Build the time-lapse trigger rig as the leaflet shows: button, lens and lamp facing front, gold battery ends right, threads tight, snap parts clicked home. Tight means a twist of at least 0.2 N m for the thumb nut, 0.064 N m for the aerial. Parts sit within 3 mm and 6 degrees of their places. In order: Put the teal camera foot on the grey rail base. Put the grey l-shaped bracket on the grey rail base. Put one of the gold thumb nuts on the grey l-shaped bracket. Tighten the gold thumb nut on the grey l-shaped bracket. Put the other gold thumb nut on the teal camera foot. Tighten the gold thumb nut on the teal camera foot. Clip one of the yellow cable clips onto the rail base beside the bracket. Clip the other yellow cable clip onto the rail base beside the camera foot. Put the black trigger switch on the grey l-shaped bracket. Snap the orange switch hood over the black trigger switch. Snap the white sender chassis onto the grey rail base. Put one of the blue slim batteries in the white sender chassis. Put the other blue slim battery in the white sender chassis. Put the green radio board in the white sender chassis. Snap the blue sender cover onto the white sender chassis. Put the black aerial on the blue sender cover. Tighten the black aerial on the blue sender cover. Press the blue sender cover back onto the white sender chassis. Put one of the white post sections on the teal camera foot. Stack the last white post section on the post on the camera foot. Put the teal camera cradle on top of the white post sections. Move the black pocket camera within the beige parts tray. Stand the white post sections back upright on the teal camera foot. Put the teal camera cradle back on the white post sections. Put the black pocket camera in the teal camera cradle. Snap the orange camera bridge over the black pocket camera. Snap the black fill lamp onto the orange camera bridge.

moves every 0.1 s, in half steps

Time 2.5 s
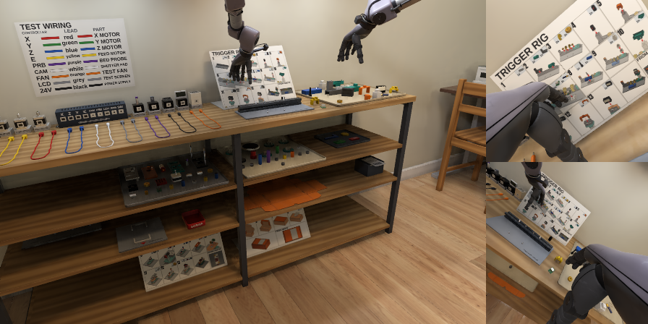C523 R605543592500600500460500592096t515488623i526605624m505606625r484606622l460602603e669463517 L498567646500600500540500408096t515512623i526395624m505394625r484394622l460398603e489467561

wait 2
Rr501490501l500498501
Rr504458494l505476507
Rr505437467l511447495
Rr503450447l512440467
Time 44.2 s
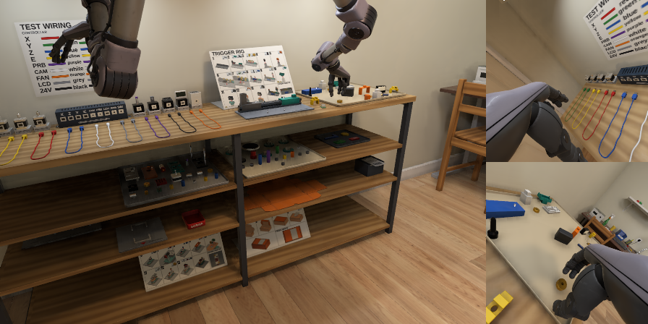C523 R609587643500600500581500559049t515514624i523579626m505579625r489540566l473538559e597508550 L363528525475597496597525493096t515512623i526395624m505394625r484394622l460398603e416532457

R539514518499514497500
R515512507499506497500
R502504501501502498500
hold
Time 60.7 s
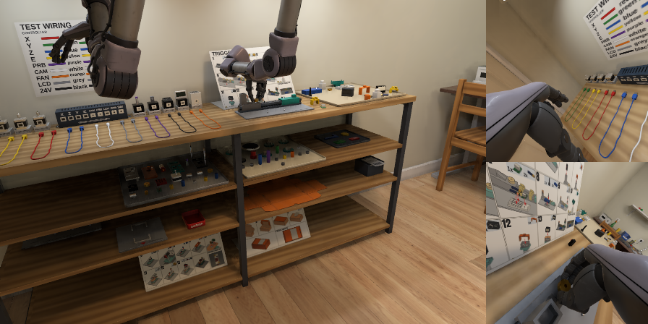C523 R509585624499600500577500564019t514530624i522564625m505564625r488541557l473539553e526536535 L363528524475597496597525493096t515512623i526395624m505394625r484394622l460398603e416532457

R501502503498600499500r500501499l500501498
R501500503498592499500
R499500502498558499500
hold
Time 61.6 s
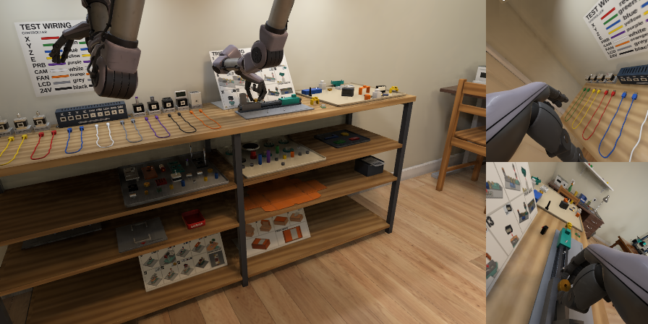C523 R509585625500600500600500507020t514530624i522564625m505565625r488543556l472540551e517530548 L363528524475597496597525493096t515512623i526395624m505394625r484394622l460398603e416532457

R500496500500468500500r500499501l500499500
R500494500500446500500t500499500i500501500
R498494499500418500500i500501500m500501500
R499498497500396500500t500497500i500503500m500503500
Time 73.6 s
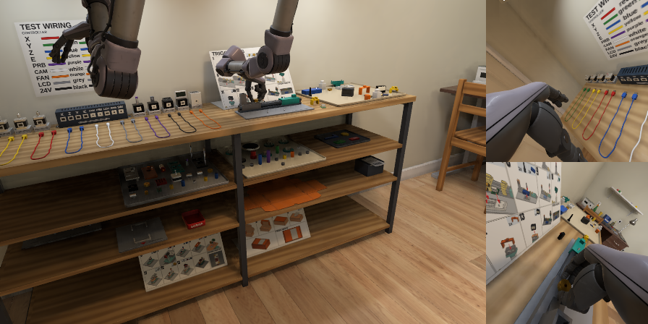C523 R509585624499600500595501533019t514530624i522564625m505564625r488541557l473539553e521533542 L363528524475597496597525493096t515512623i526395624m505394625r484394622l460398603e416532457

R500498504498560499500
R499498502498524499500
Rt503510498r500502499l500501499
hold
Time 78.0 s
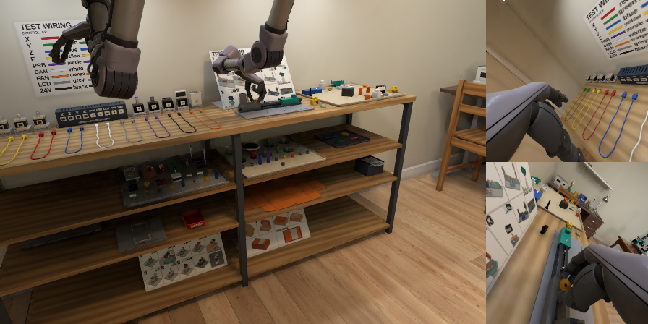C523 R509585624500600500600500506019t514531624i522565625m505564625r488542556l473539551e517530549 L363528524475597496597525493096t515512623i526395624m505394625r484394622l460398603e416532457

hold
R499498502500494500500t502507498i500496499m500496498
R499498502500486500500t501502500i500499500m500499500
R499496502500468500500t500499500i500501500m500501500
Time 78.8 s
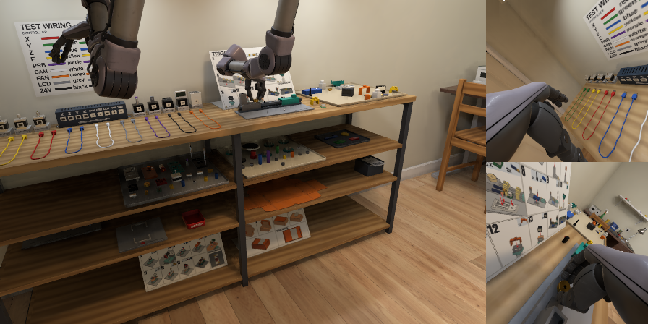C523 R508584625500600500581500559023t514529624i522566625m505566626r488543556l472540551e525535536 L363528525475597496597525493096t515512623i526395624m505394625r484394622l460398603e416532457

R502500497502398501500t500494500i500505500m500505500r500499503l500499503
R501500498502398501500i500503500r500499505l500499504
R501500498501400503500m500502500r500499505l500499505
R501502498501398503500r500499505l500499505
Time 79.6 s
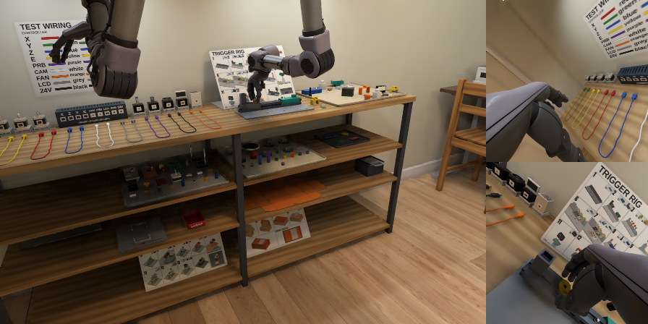C523 R509585624501600500450500586033t515523624i523570625m505571626r489541566l473538559e559535531 L363528525475597496597525493096t515512623i526395624m505394625r484394622l460398603e416532457

hold
hold
hold
hold
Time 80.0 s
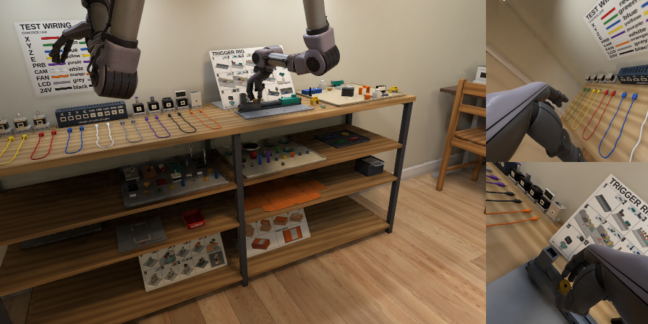C523 R509585624500600500441500581033t515523624i523570625m505571626r489541566l473538559e562534533 L363528524475597496597525493096t515512623i526395624m505394625r484394622l460398603e416532457

R500500500
R500500500500502500500t500504500i500497500m500496500
R501500503500504500500t500505500i500496500m500494500
R499500502500508500500t500505500i500496500m500494500
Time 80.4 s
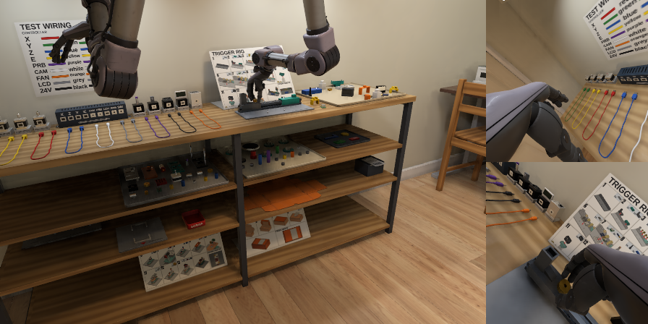C523 R509585624500600500442500582027t515526624i522568625m505568626r489541566l473538559e562534533 L363528524475597496597525493096t515512623i526395624m505394625r484394622l460398603e416532457

R499500502500512500500t500505500i500496500m500495500
R498500499500520500500t500502499i500499500m500498499
R500500500500530500500t500506498i500498499m500498498r500500499l500500499
R500500500500550500500t501510497i500497499m500496498r500500497l500500497
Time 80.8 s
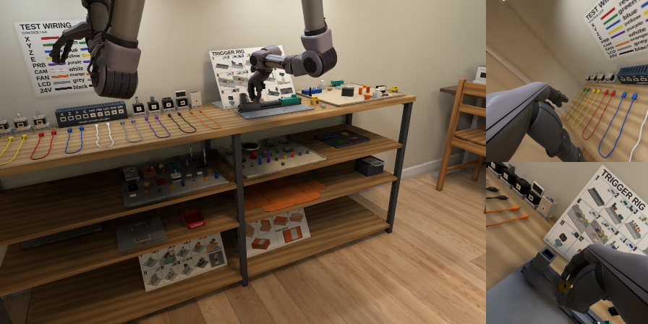C523 R509585624500600500455500589021t515528624i522565625m505564625r489541566l473538559e558535531 L363528524475597496597525493096t515512623i526395624m505394625r484394622l460398603e416532457

R497500501500578500500t502510498i500496499
R496500502500596500500r500500497l500500497
R496500502501602498500t502510498i500495499m500495499r500500497l500500498
R496500502499606497500l500500498
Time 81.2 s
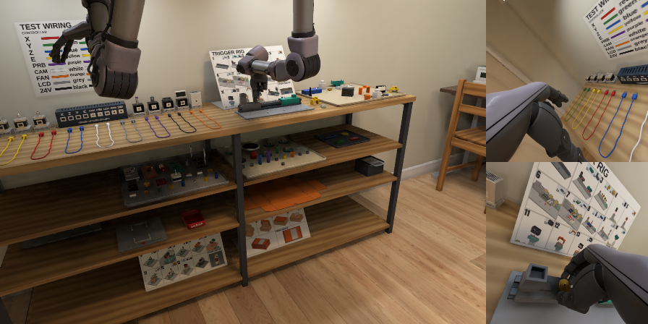C523 R509585624499600500517500598020t515529624i522564625m505563625r489541562l473538556e542538527 L363528524475597496597525493096t515512623i526395624m505394625r484394622l460398603e416532457

R496500502499606497500r500500497l500500498
R498500503501606498500
R498500503501604498500r500501497l500501498
R498500503498606499500
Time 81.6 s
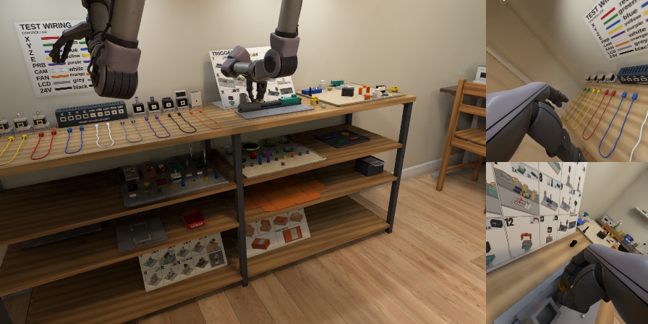C523 R509585624499600501581500559019t514529624i522564625m505563625r488541558l473538553e525536536 L363528524475597496597525493096t515512623i526395624m505394625r484394622l460398603e416532457

R498500503498606499500
R500500504498582499500r500501498l500501499
R500500504498542499500
hold
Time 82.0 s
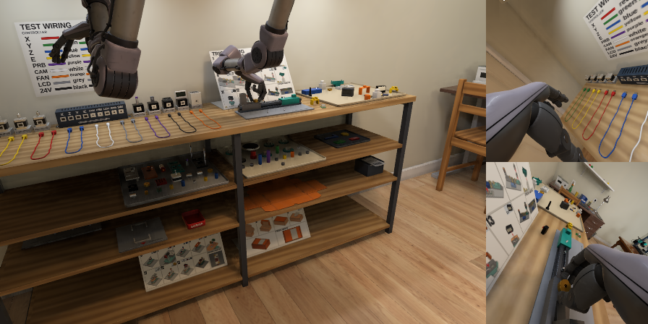C523 R509585625500600500600500507019t514530624i522564625m505564625r488542556l472539552e517530549 L363528524475597496597525493096t515512623i526395624m505394625r484394622l460398603e416532457

Rt504510497r500501500l500501499
hold
R499498502500496500500t502505499i500498500m500497499
R498498503500492500500t499500500i500499500m500500501r500499500l500499501
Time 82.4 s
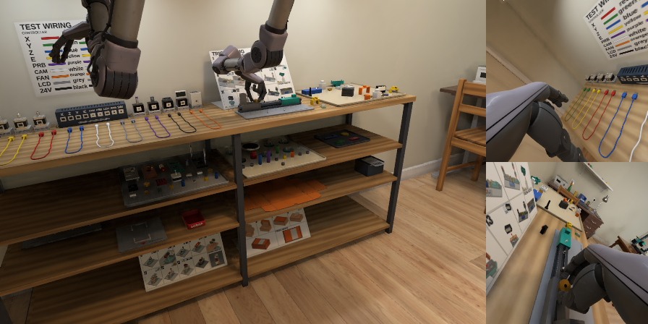C523 R509585624500600500600500507020t515530624i522565625m505564625r488543556l472540551e517530549 L363528524475597496597525493096t515512623i526395624m505394625r484394622l460398603e416532457

R500496504500478500500t499499500i500501500m500501500
R499494502499456502500
R500494500499434502500t500499500i500501500m500500499
R499498497500414500500t500499500i500502500m500500499
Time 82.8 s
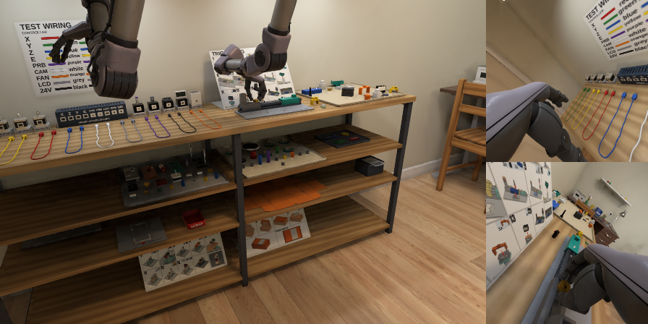C523 R509584625500600499593500536022t514528624i522566625m505566626r488542556l473539552e521533542 L363528524475597496597525493096t515512623i526395624m505394625r484394622l460398603e416532457

R499500497502404501500t500495500i500505500m500505499
R502500497502402501500t501495500m500506500r500499505l500499503
R503500499502402501500r500498506l500499505
R501500498502402501500m500501500r500498507l500499505
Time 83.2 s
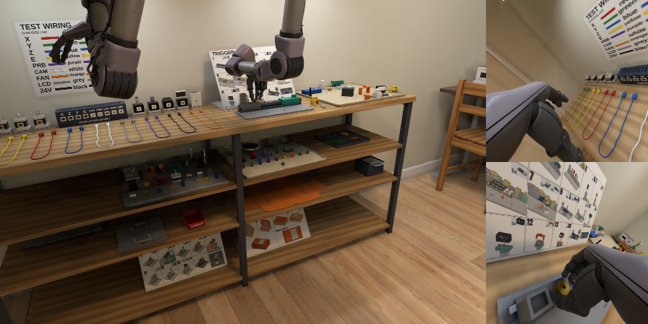C523 R509584624500600499546500589032t514524624i523570625m505571625r489541560l473538555e534538529 L363528524475597496597525493096t515512623i526395624m505394625r484394622l460398603e416532457

R501502498502402501500r500499505l500499504
R503504499501400503500r500500504
R503504499499400502500l500500502
R503504499499400502500
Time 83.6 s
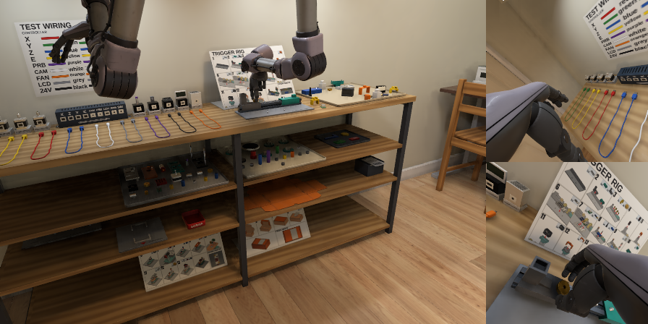C523 R509584624501600500476500597033t515523624i523570625m505571625r489540566l473537559e552537528 L363528524475597496597525493096t515512623i526395624m505394625r484394622l460398603e416532457

R501504498501420503500
R503502499501460503500
hold
hold
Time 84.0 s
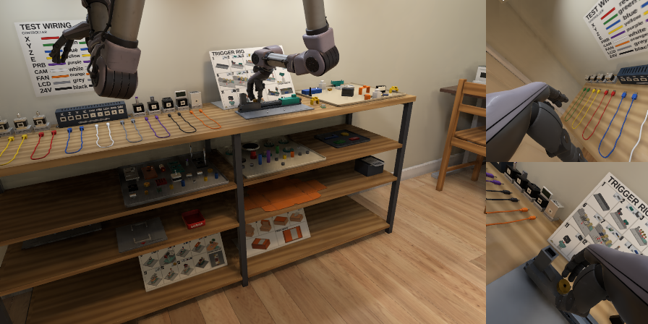C523 R509585624500600501443500582033t515523624i523570625m505571625r489540566l473538560e561534533 L363528524475597496597525493096t515512623i526395624m505394625r484394622l460398603e416532457

hold
R500500500499504502500t500503500i500497500m500497500
R498500499500506500500t500504500i500496500m500495500
R498500499500510500500t500504500i500496500m500495500
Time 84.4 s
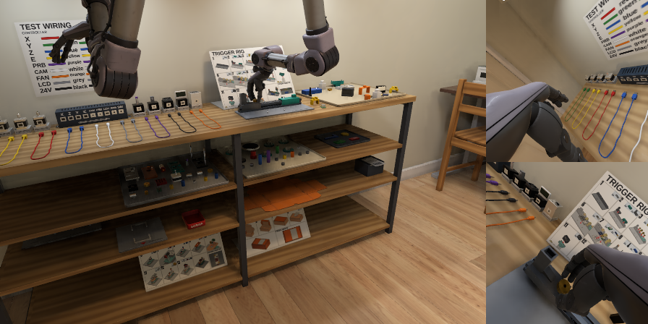C523 R509585624500600500445500584028t515525624i522568625m505568625r489540566l473538560e561535532 L363528525475597496597525493096t515512623i526395624m505394625r484394622l460398603e416532457

R500500500500516500500t500504500i500496500m500495500
R500500500500526500500t500503500i500496500m500496500
R499502502500538500500t500501500i500499500m500499500
R499502502498562499500t501503499i500499499m500499499l500500499
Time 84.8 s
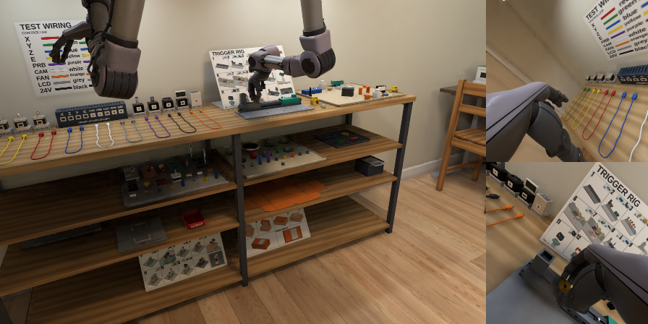C523 R509585624500600500462500592022t514528624i522565625m505564626r489540566l473538560e556536530 L363528524475597496597525493096t515512623i526395624m505394625r484394622l460398603e416532457

R497502501498588499500t501508498i500498499m500497498r500500497l500500498
R496502500500600500500t502511497i500496499m500496498l500500497
R497500501501602498500t502509498r500500497
R498500503499604497500t502509498i500495499m500495499r500500497l500500498
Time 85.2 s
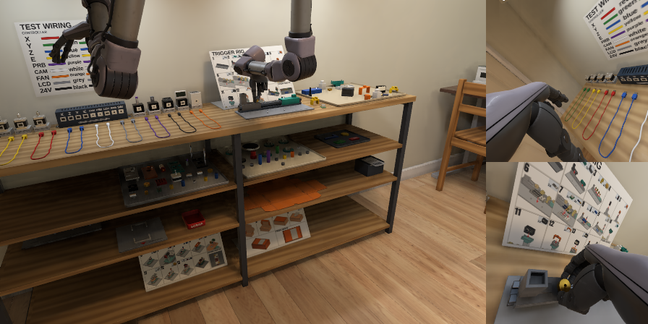C523 R509585624499600500529501596019t514530624i522564625m505564624r489540563l473538557e539538527 L363528524475597496597525493096t515512623i526395624m505394625r484394622l460398603e416532457

R498500503499602497500l500500498
R498500503501604498500r500500497l500500498
R498500503501606498500r500501497l500500498
R498500503498604499500
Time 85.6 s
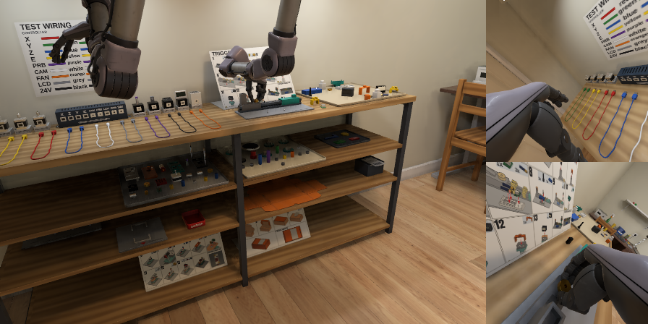C523 R509585624499600501587500550019t514529624i522564625m505563625r489540559l473538554e523535538 L363528524475597496597525493096t515512623i526395624m505394625r484394622l460398603e416532457

R498500503498596499500t503510498r500501498l500501498
R498498503498562499500
R499498502m500495498r500501498l500501498
hold
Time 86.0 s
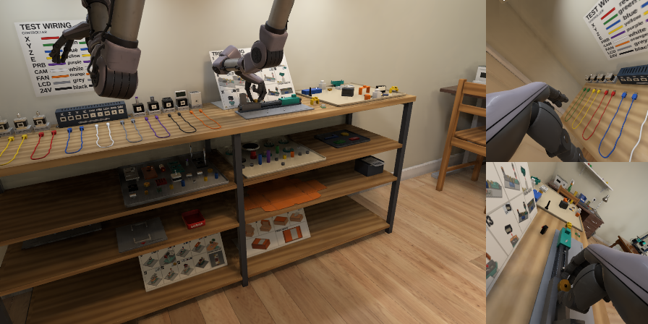C523 R509585624500600500600500506019t514530624i522564625m505564625r488542557l473539552e517530549 L363528524475597496597525493096t515512623i526395624m505394625r484394622l460398603e416532457

hold
R498500503500494500500t502507498i500496499m500496498r500501500l500501499
R498498503500486500500t501502500i500499500m500499500r500500501l500501500
R499494502500466500500t500499500i500501500m500501500l500500501
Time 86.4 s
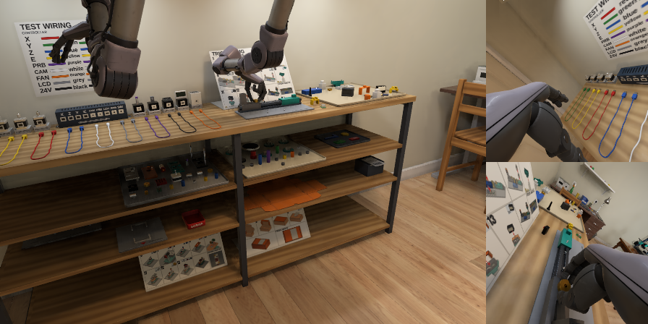C523 R509585624500600500599500511020t515530624i522565625m505564625r488543556l472540551e517530548 L363528524475597496597525493096t515512623i526395624m505394625r484394622l460398603e416532457

R499492502500446500500r500499500l500499501
R500494500500426500500t500499500i500501500
R498498499500408500500t500499500i500501500m500500499
R500502496500400500500t500497500i500503500m500503500
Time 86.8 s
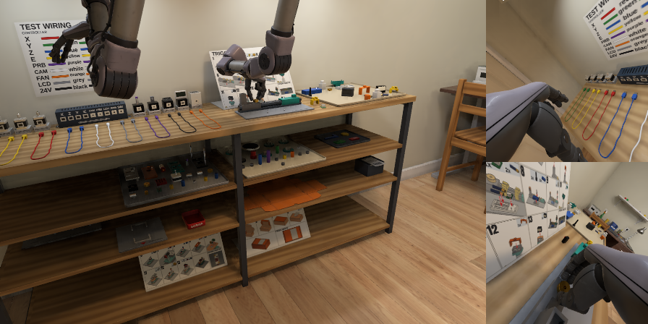C523 R508584625500600500581500558022t515528624i522566625m505566625r488542556l473539552e524535537 L363528525475597496597525493096t515512623i526395624m505394625r484394622l460398603e416532457

R502502497502400501500t500495500i500504500m500506500r500499503l500499502
R503500499501402503500i500504500r500499505l500499504
R501500498501402503500m500502500r500498506l500499505
R501502498502402501500r500499506l500500505
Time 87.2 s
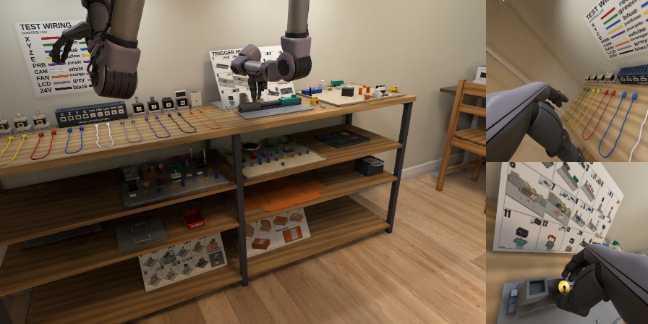C523 R508584624500600500522500597032t515524624i523570625m505571625r489540561l473538556e540538527 L363528524475597496597525493096t515512623i526395624m505394625r484394622l460398603e416532457

R502504497502400501500
R503506499499400502500r500500503
R503506499499408502500
R503502499501442503500
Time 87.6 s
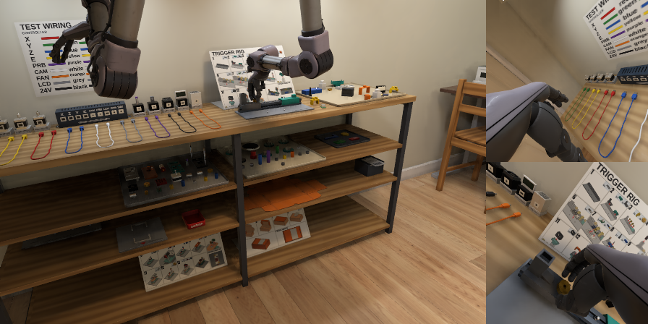C523 R509585624501600500454500589032t515524624i523570625m505571625r489540566l473538559e558536531 L363528525475597496597525493096t515512623i526395624m505394625r484394622l460398603e416532457

hold
R498502499499496502500
hold
hold
